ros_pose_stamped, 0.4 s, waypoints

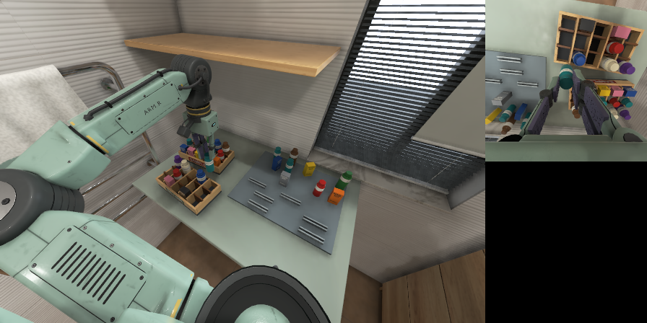R 603 245 191, 0 0 -100, 19 98 0, 22. Base. Camera 235 22 546, 70 19 -69, 26 -96 0
pose: {position: {x: 0.6033, y: 0.2449, z: 0.1907}, orientation: {x: 0.097, y: 0.995, z: 0.001, w: 0.002}}
gripper: {position: 0.0219}
base: {forward: 0.0000, left: 0.0000, turn_left: 0.000}

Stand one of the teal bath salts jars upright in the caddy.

pose: {position: {x: 0.5544, y: 0.2961, z: 0.1846}, orientation: {x: 0.176, y: 0.984, z: 0.002, w: 0.000}}
gripper: {position: 0.0158}
base: {forward: 0.0003, left: -0.0004, turn_left: 0.001}
